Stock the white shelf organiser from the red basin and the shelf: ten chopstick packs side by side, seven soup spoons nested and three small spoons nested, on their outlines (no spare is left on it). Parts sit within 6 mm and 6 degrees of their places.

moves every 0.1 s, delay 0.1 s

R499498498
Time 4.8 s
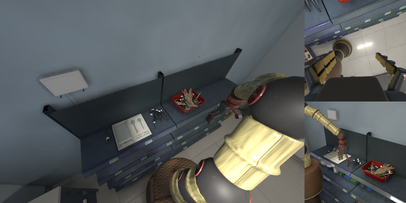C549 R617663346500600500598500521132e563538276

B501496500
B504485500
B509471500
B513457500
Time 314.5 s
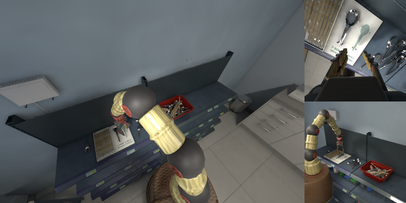C549 R446712353499600498539502592065e497563305

R557491539501471499540
R556491539501472499532
R556491539501472499500
R556491539501472499500
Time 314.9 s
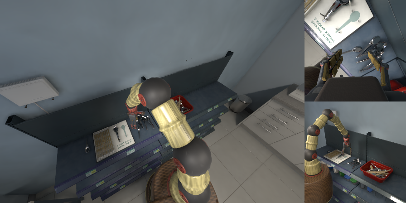C549 R468709369499600499498501600100e509562312

R557491539501472499500
R557491539501472499500
R556491540501472499500
R556491540501472499500
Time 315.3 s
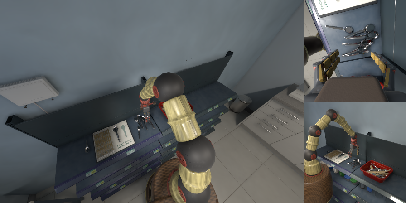C549 R491706386499600499458501591110e521562318

R556491539501472499500
R557493539501474499500
R557494539501476499500
R556497539500480500500
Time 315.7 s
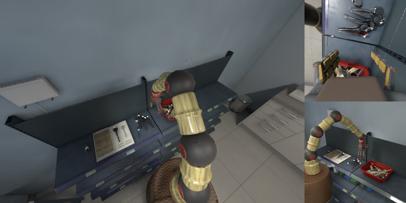C549 R514703402500600499426500568110e532565326

R554498538500484500500
R548500534501490499500
R540502528
R529501520501499499500
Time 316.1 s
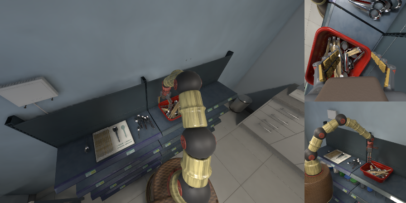C549 R534703417500600499414500551110e541572333

R519501512
R509500505
hold
R499498499
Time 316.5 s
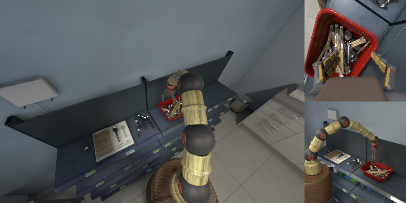C549 R542704422500600499414500551110e543575336

hold
hold
hold
R499499499
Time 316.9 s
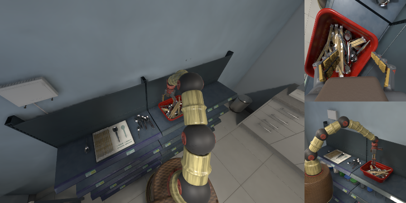C549 R542704422500600499414501551110e544575336

hold
hold
hold
R506503498503501497460
R513509497506501494460
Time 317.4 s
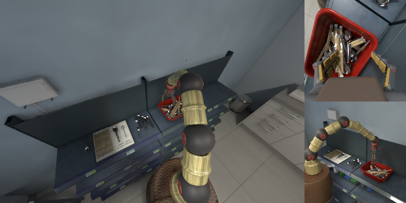C549 R542705423502600501414501552110e543574335

R518514495509501492460
R520514496510501491500
R518513497509501491460
R514509498507501493460
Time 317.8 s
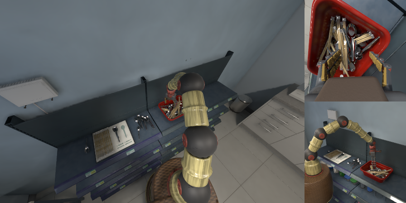C549 R550711422513598513415504553090e543573333

R507504498504501496460
R503500499502501498460
R500498499501500499460
R500498499500500500460
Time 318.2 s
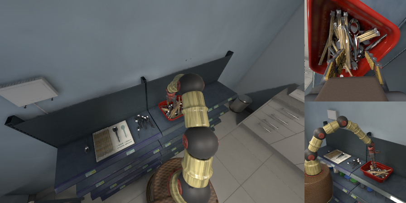C549 R552713421517597517416506554063e543574333

R500498499500500500460
R501498499
hold
hold
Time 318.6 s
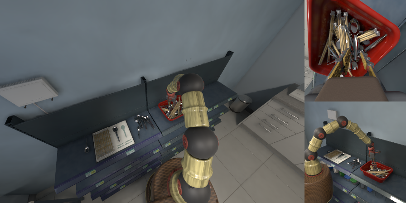C549 R552713421517597517416506554029e543574333

hold
hold
R501505499499501498500
R502512500498502496500
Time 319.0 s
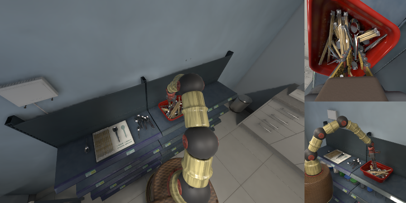C549 R552714422518597516416507554023e542574334

R502517501
R503517502
R503513501
R503509499
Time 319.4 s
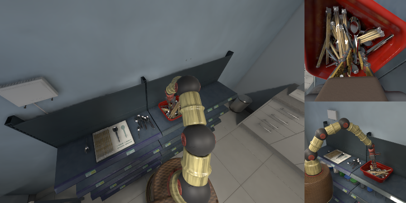C549 R553721422521597514417510555023e542580337

hold
hold
R500498499
R500499499500500499484
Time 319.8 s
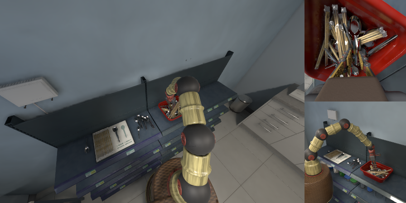C549 R553722423521597515417510555023e542581338

hold
hold
hold
hold
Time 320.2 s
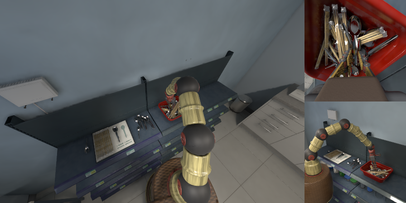C549 R553723423522597514417510555016e542581338

hold
hold
hold
hold
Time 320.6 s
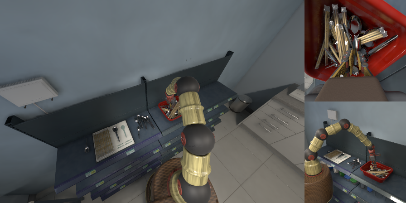C549 R553722423522597514417510555013e542581338

hold
hold
hold
hold
R498489500
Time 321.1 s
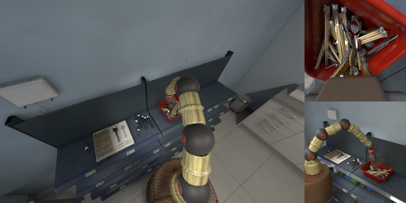C549 R553722423522597514417510555013e542581338

R497479501500500501500
R498471500497500505500
R500470497493500509500
R501471496487500516500
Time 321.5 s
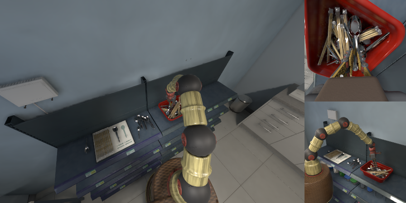C549 R553713423516598511417508555013e544576336

R500473495483501522500
R500478495485506522500
R500484494489513517500
R500489493494521510500
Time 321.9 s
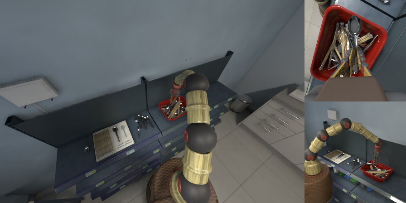C549 R552704421489599491422497562013e552578338

R499492494498528504500
R499494494500532501500
R499495495500532500500
R500496496500532500500
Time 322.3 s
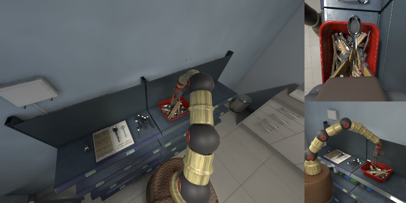C549 R552702420482598496455495589013e555574335

R501497497500532500500
R501496497500532500500
R500495496500532500500
R500496495500532500500
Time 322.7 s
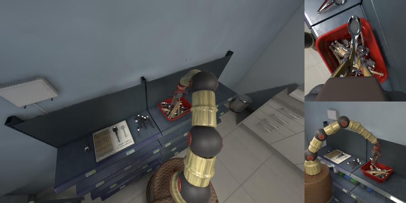C549 R552701419482598505500495600013e555570331

R500496495500532500500
R500496495499531501500
R501496496499531501500
R501497496500532500500
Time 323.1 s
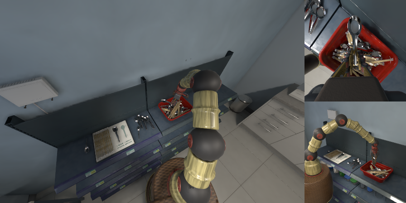C549 R553700418485598512545496589013e554566328

R501497495500532500500
R500497494500530500500
R500497495500526500500
R500498496500520500500
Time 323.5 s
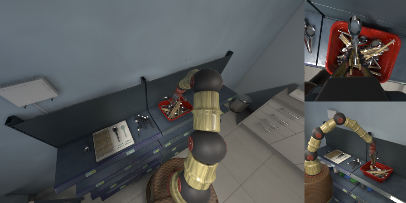C549 R553700416491598517578496562013e552563324

R500498497500514500500
R500498498500508500500
hold
hold
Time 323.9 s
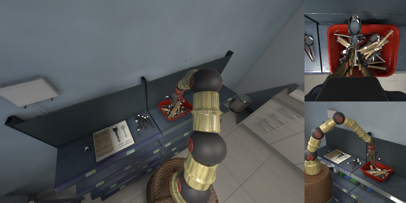C549 R553700416494598518586496551013e551562324

R491499493
R481501488
R468502481501500499500
R457503476
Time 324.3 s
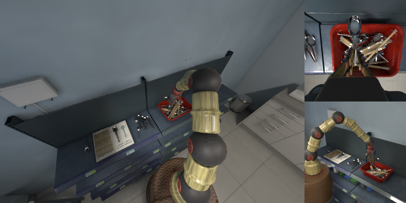C549 R546701411494598518586496551013e547561321

R447504470500500499500
R442505466500500499500
R440505466501500499500
R440506465500500499500
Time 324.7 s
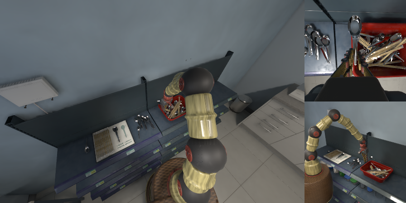C549 R524703399497598520586493551013e536557316

R440506466500500499500
R441506466
R441505466500500500500
R441505465500500500500
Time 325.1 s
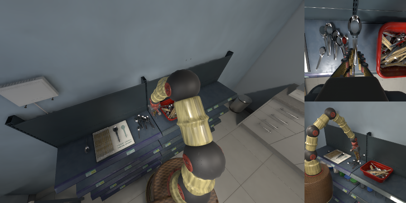C549 R499706385499598520586491550013e523556310

R441506465501500500500
R441506466501499500500
R441506466500500499500
R442506466
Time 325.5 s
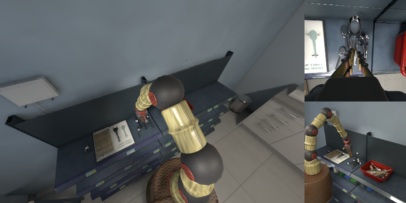C549 R474709371501598522586488550013e510558304

R442506466500500500500
R442505466500500500500
R441505466500500500500
R443506467500500500500
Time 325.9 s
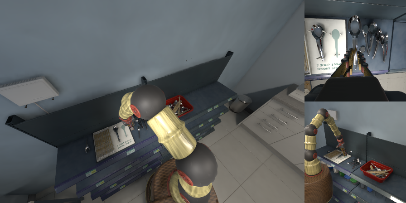C549 R449713357503597522586486550013e496562297

R449506470501500500500
R457506475
R470509482500500500500
R482513489
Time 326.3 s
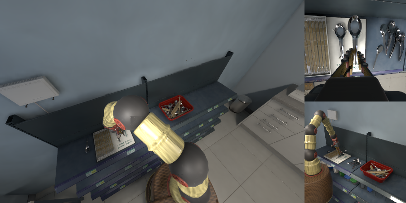C549 R431716347504597523585484550013e485568293

R493516494
R498515497
R500508499
hold
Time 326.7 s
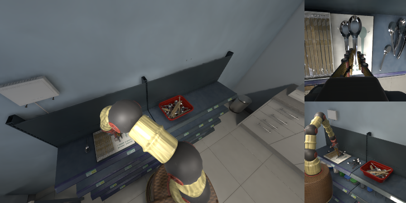C549 R428723345504597523585485550013e481572294

R501498499
hold
R502499499
hold
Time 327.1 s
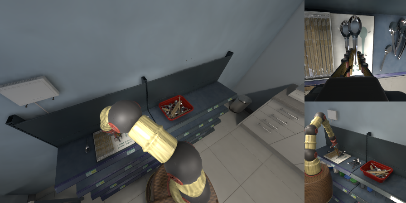C549 R428723345504597523585485550013e481573294

hold
hold
R502497499
R503497499
hold
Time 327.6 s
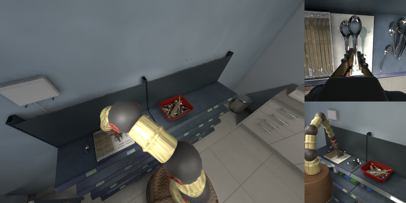C549 R429722345504597523585485550013e481572294

hold
hold
R493500496497500500500
R485502492494500499500
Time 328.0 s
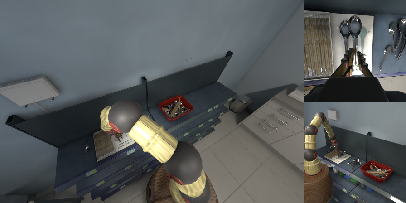C549 R427723345504598521585486550013e480573294

R483507491494500499500
R487511493495500500500
R495512496
R500508498
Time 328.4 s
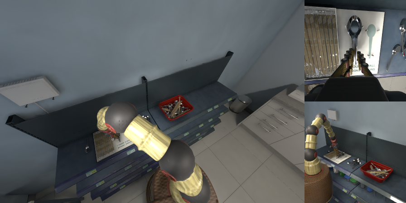C549 R422727342505599514585488551013e476578296

R503504499
R502500499500500500510
Re491500504
hold
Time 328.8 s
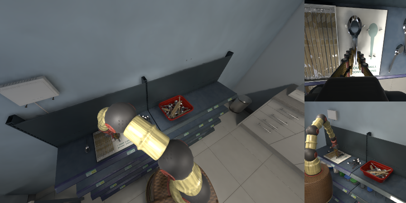C549 R422729342505599514585488551013e475579297

hold
R502498499
hold
hold
